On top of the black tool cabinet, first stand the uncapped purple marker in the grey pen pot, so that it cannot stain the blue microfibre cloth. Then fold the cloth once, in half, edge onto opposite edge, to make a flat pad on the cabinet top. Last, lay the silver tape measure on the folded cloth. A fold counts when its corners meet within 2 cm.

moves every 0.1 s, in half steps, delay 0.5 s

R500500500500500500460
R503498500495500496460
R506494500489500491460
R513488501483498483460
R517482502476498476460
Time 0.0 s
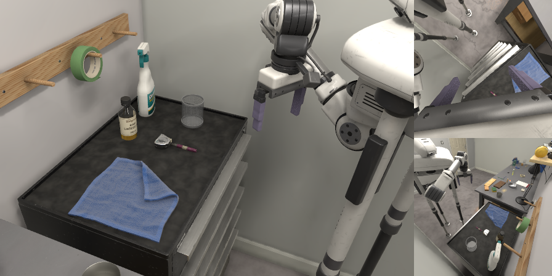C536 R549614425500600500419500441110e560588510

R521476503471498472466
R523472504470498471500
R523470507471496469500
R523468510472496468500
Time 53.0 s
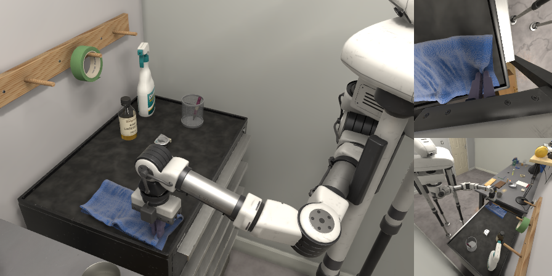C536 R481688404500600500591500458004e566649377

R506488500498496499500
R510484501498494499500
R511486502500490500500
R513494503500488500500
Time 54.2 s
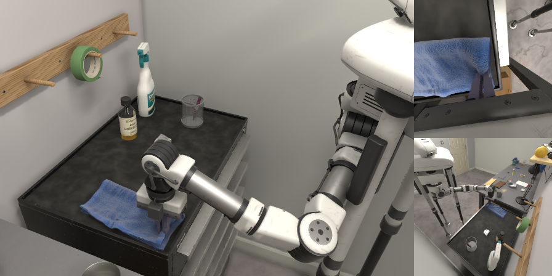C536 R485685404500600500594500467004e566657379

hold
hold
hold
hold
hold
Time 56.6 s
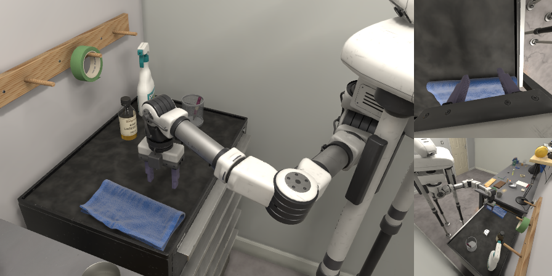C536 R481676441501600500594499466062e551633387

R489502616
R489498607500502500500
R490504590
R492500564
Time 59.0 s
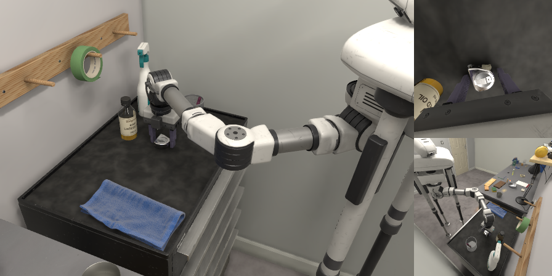C536 R474689500500600500593500462062e526635427

R500500500500500500460
R500500500500500500490
R500500500500500500490
R500500500500500500490
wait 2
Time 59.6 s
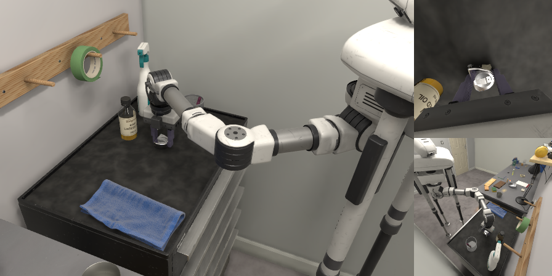C536 R474689500500600500593500462046e526635427

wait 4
R498490499
R498480496
R493462486
R488454474
R477454456
R469462438500502500500
R459474419
R456484408500502500500
R452490403500502500500
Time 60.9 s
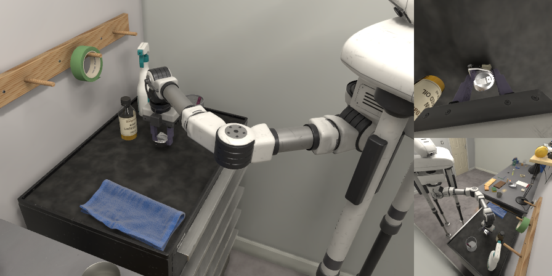C536 R474686500500600500593500462046e526633426

R454492401
R452494403
R452498400500502500500
R451502401
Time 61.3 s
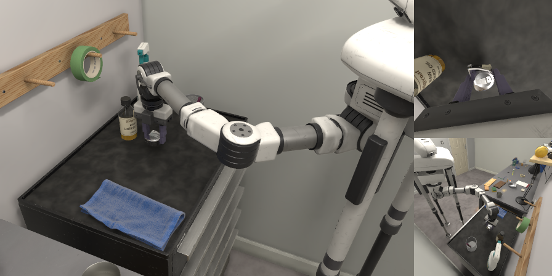C536 R468677488500600500592500461046e528629421

R454506401499502502500
R452510403499502502500
R452512403
R454516410500502500500
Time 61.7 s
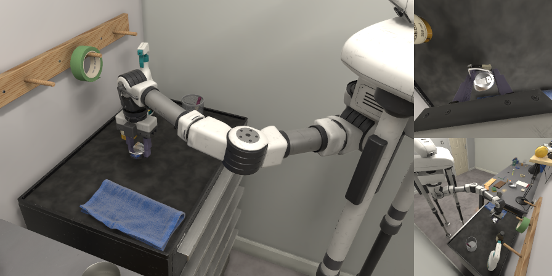C536 R459675468501600500592499461046e531628415

R461520420
R470528437
R477532453
R486532474
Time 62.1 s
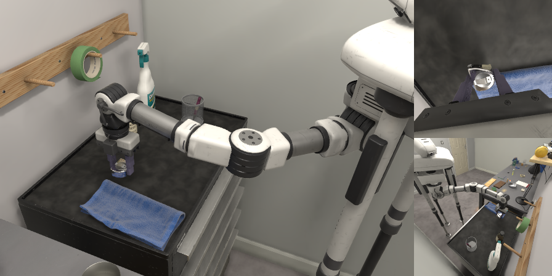C536 R450676447501600500591499459046e532628413

R492526488
R498518496
R500510500
hold
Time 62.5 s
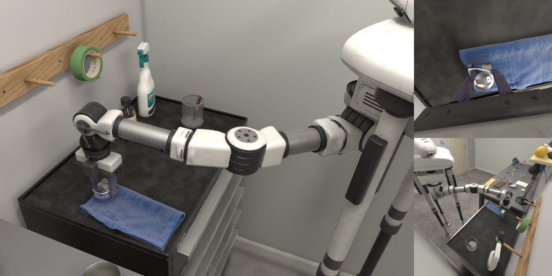C536 R442680431501600500591499458046e530629417

hold
hold
R500502500500500500516
hold
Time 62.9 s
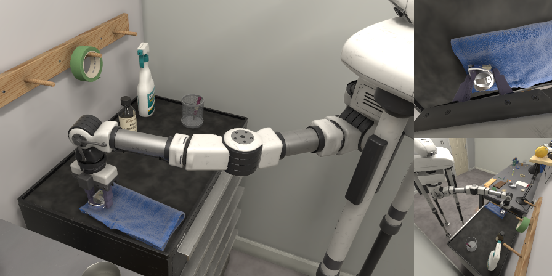C536 R440686427501600500591499458046e529632418

hold
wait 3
R500492500
R500480500
R500456500
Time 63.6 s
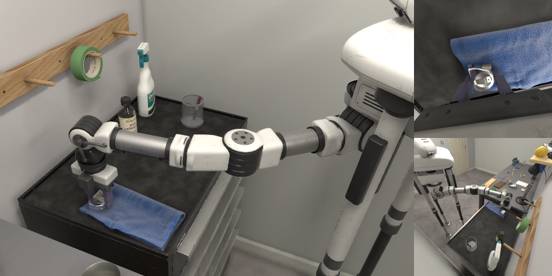C536 R440686427500600500591500458051e529632418

R500430500
R498412499
R498406499
R500418500
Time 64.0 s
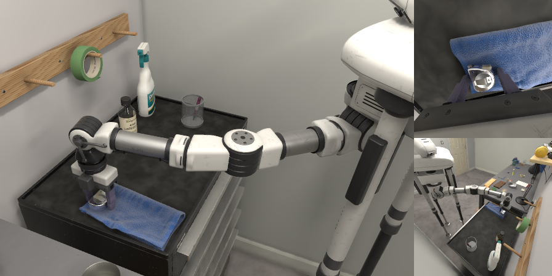C536 R440686427500600500591500458062e529632418

R499440502
R500466500
R500486500
hold
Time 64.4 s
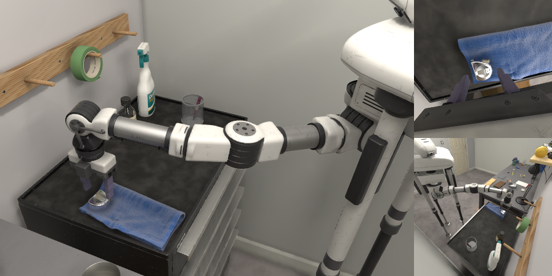C536 R440673427500600500591500458062e529626420

hold
hold
hold
hold
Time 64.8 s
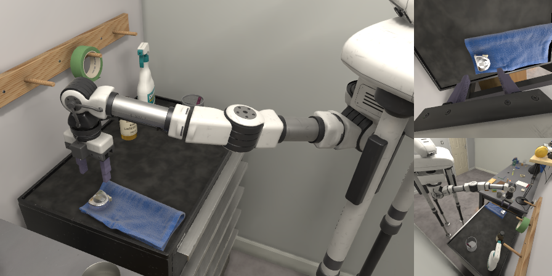C536 R440660427500600500591500458062e528619425

hold
hold
hold
hold
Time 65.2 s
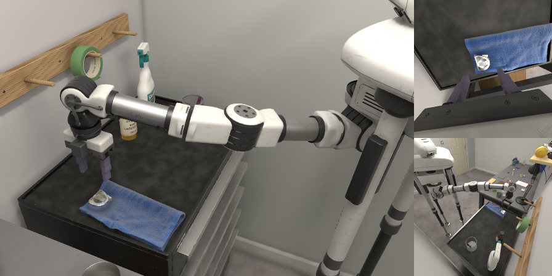C536 R440660427500600500591500458062e528619425

hold
hold
hold
hold
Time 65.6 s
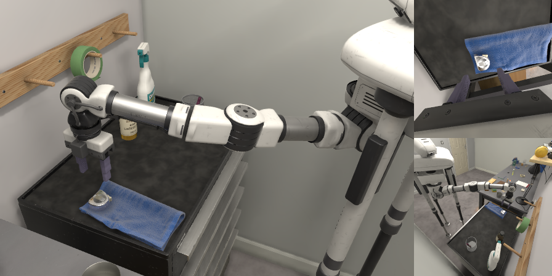C536 R440660427500600500591500458062e528619425

done
